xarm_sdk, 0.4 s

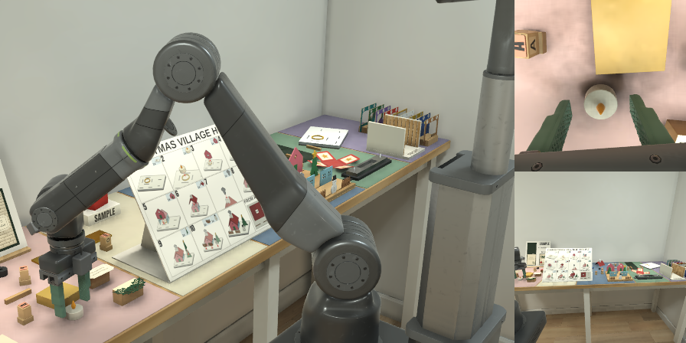R 520 259 883, -1 0 -100, 20 -98 0, 60. Base. Camera -459 926 1580, 58 -74 -34, -78 -62 2
arm.set_servo_cartesian([519.7, 259.1, 882.8, 180.0, 0.5, 11.8])
arm.set_gripper_position(462)
base.move(0.0, 0.0, 0.0)

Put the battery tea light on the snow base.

arm.set_servo_cartesian([520.4, 258.4, 870.2, 179.7, 0.1, 11.8])
arm.set_gripper_position(400)
base.move(0.0, 0.1, 0.0)
